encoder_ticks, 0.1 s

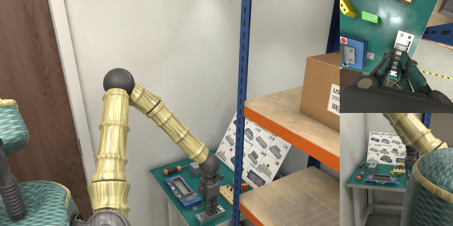R joints 131 2 -57 129 69 -42 142, 401 -597 57, 0 0 -100, -94 -34 0, 15. Torso joints 562. Camera -611 -378 1009, 90 -6 -43, -10 -99 -6
3542,2072,1395,3513,2828,1573,3660,15,562

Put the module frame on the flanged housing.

3544,2076,1394,3514,2827,1576,3650,55,562
